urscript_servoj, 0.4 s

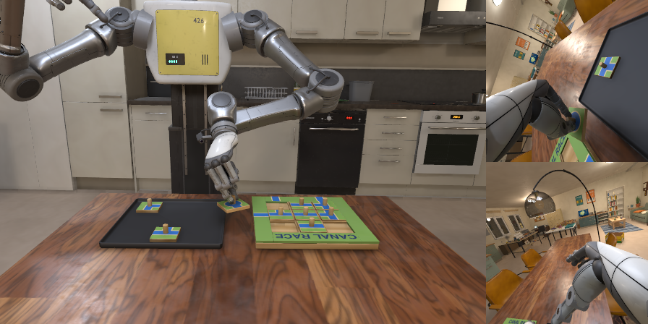R joints 40 44 3 120 -119 81 -112, 594 -150 493, 22 75 -62, 98 -18 13, 104, tips 9 -10 133, 25 112 135, 7 113 135, -11 113 131. L joints 45 40 -78 106 4 -76 59, 633 149 87, 22 38 -90, -93 37 -7, 0, tips 17 -38 134, 17 -61 136, 7 -49 68, -11 -46 60. Torso joints 793. Camera 1333 140 351, -97 5 -25, 5 100 1
servoj([0.6911, 0.7681, 0.0539, 2.0874, -2.0843, 1.4076, -1.9518]) # right
rq_move(0) # right
set_thumb([0.009, -0.010, 0.133]) # right
set_index([0.025, 0.112, 0.135]) # right
set_middle([0.007, 0.113, 0.135]) # right
set_ring([-0.011, 0.113, 0.131]) # right
servoj([0.7896, 0.7065, -1.3622, 1.8538, 0.0648, -1.3302, 1.0352]) # left
rq_move(254) # left
set_thumb([0.017, -0.038, 0.134]) # left
set_index([0.017, -0.061, 0.136]) # left
set_middle([0.007, -0.049, 0.068]) # left
set_ring([-0.011, -0.046, 0.060]) # left
set_torso([0.793])

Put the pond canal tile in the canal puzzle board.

servoj([0.6922, 0.7683, 0.0539, 2.0873, -2.0840, 1.4083, -1.9513]) # right
servoj([0.7879, 0.6511, -1.3073, 1.7758, 0.1067, -1.5497, 1.1740]) # left
rq_move(255) # left
set_thumb([0.017, -0.051, 0.131]) # left
set_index([0.019, -0.050, 0.132]) # left
set_middle([0.007, -0.049, 0.067]) # left
